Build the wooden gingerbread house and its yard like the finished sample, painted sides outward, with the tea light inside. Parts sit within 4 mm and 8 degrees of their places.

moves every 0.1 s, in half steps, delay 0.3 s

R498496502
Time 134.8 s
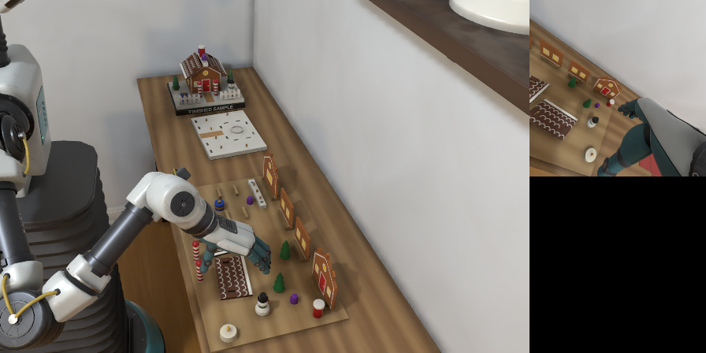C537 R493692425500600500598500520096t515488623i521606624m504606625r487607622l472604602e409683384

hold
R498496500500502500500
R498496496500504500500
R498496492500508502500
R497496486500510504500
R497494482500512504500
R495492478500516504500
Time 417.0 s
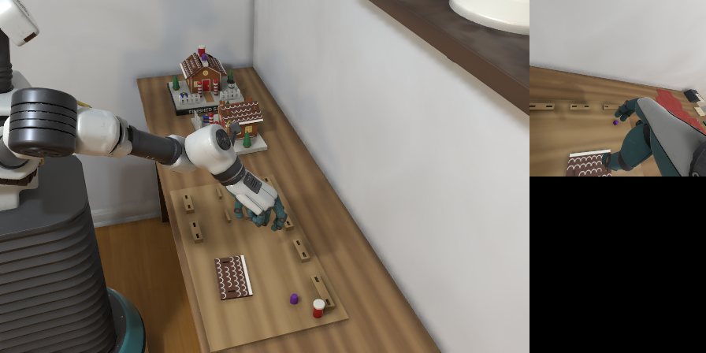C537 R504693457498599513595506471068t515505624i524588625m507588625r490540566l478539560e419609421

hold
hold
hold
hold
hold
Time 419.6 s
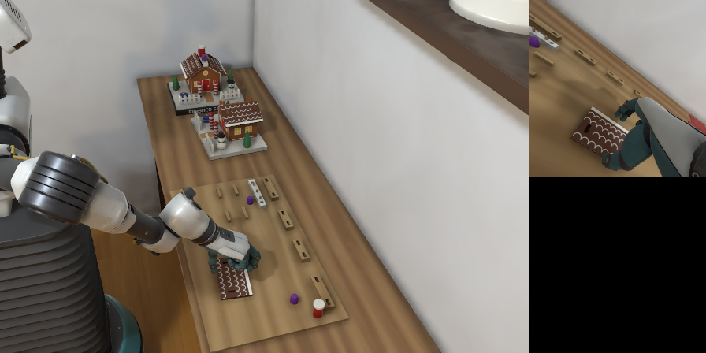C537 R490730458500600501598500520068t515505624i524588625m507588625r490540566l478539560e426629405

R500518502
R498516502
R498510502
hold
R498498500
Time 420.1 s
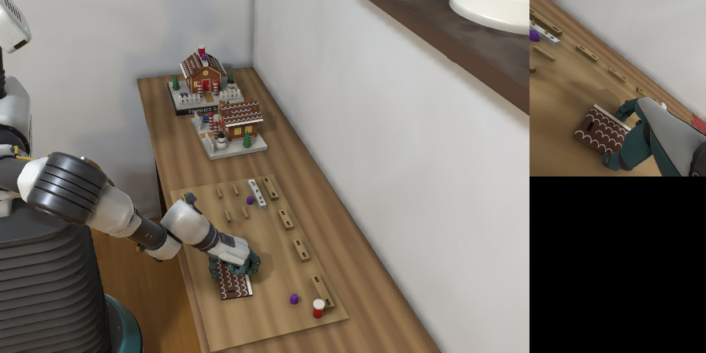C537 R490734458500600501598500520068t515505624i524588625m507588625r490540566l478539560e428631407

R498498500
Rt500505500i500495500m500495500
hold
Rt501500500i500495500
Rt500499500i500495500m499495500
Ri500495500m499495500
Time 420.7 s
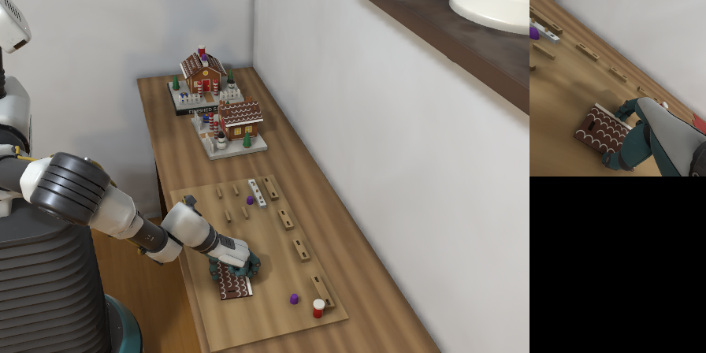C537 R490736458500600501598500520065t515507624i524587625m507587625r490540566l478539560e429631407

Ri500495500m499500500
Rt500501500i500499500
Rt500507500i500497500m500497500l501500499
Rt501512500i500494500m500494500r500500497l501500497
Rt501515499i499492499m500492499
R496500502498500502500r500500497l501500497
R496498502r500500497l501500498
Ri499493500l500500498
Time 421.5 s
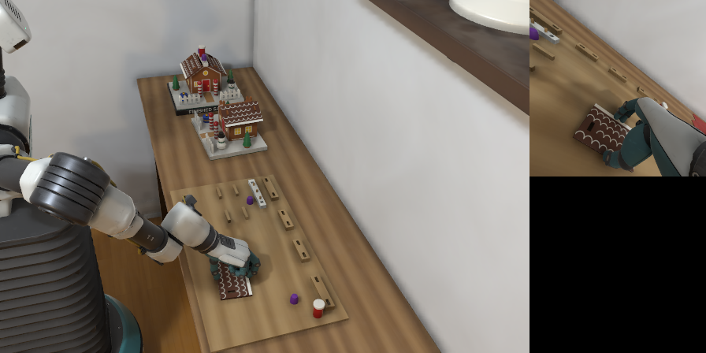C537 R491735458501600501598499520058t515511624i524582625m506585625r490540565l479539559e429631407

Rr500500497l500500498
R496496500l500500498
Rr500501497l500501498
hold
hold
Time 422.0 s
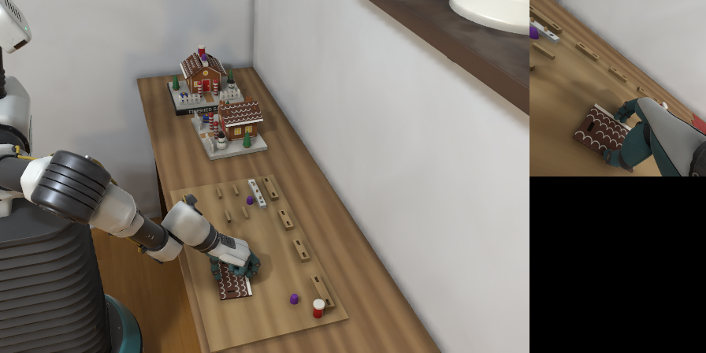C537 R491735458500600500598500520057t515511624i524582625m506584625r490540560l479539555e429631408

R498494502r500501498l500501498
R498488500
R498476496500498502500
R497464490500494504500r500502499
R497448480498488508500
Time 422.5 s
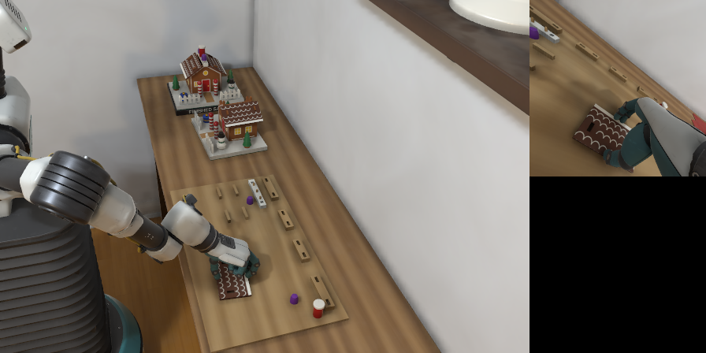C537 R490735458500600500598500520057t515511624i523581625m506584625r490541557l478541552e429631408

R498438470495482512500
R496438464495478514500
R494444464493478514500
R496448464493478514500
R496450464491478514500
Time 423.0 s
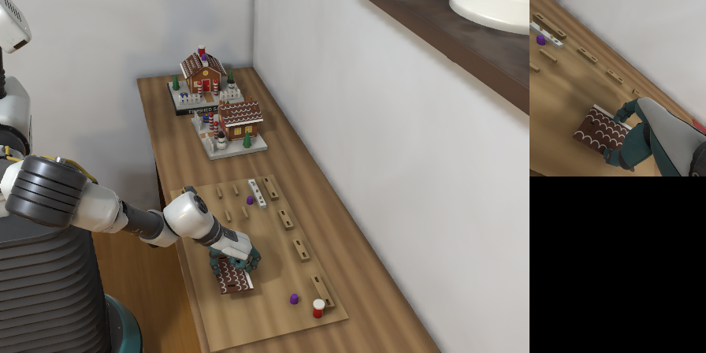C537 R490725453493600498596507529053t515512624i523575625m506585625r490543556l478541551e422628402

R494450464493478514500
R494450464491478516500
R494446462491478516500
R492444461489476515500
R490440457489474515500
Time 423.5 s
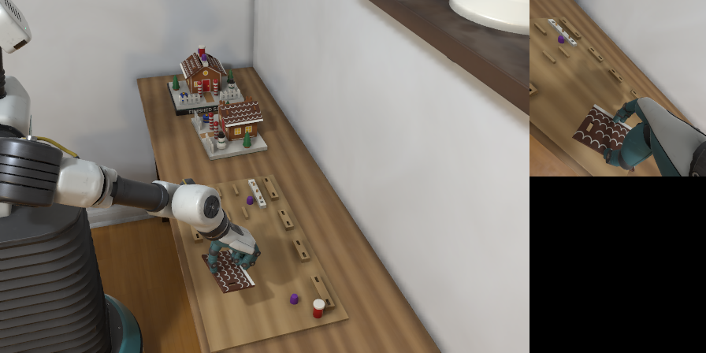C537 R489713443483598491587519545053t515512624i523575625m506586625r490543556l478541551e416619402

R491434453487470517500
R491434453487470517500
R492440460487472515500
R492452467489478511500
R493466476492486508500
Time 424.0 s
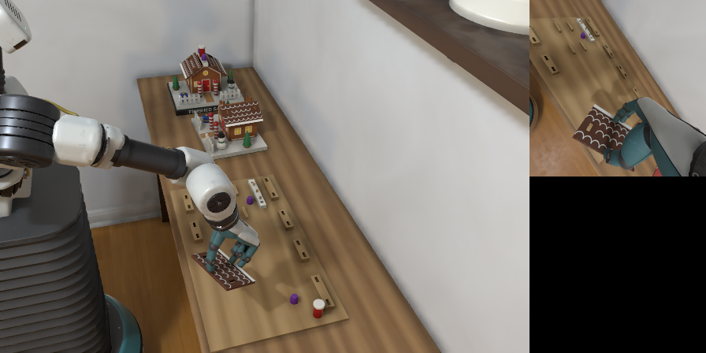C537 R488698432474594478572535560053t515512624i523575625m506586625r490543556l478541551e414608412

R495478486496492504500
R496488494498496502500
hold
hold
hold
